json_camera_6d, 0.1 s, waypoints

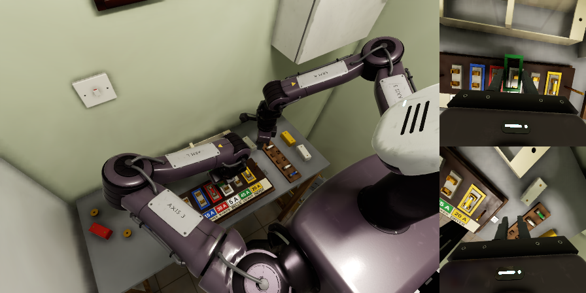R 168 -8 955, -2 57 82, 17 -81 56, 20. L -4 113 883, -21 28 94, 85 -43 32, 39. Base. Camera 1734, 2 -57 -82
{"right": {"position": [0.168, -0.008, 0.955], "rotation": [-0.985, -0.150, 0.083, 0.170, -0.808, 0.565], "gripper": 0.020}, "left": {"position": [-0.004, 0.113, 0.883], "rotation": [-0.488, -0.860, 0.149, 0.848, -0.426, 0.317], "gripper": 0.039}, "base": [0.000, 0.000, 0.000]}

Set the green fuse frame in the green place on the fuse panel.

{"right": {"position": [0.174, -0.015, 0.964], "rotation": [-0.997, -0.073, 0.028, 0.076, -0.819, 0.568], "gripper": 0.020}, "left": {"position": [0.024, 0.111, 0.886], "rotation": [-0.506, -0.851, 0.144, 0.836, -0.442, 0.325], "gripper": 0.035}, "base": [0.000, -0.001, 0.000]}
